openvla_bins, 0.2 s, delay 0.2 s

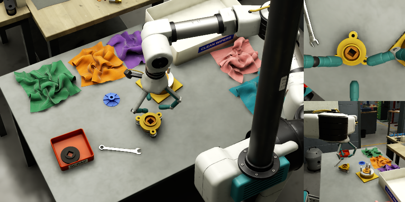R -2 29 1654, -6 56 82, 66 -60 46, 43, tips 0 -28 167, 24 14 167, -25 14 168. Base. Camera 1468, 6 -57 -82

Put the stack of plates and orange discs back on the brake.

128 128 128 128 128 128 63 128 128 128 128 128 128 128 128 128 128 128 128
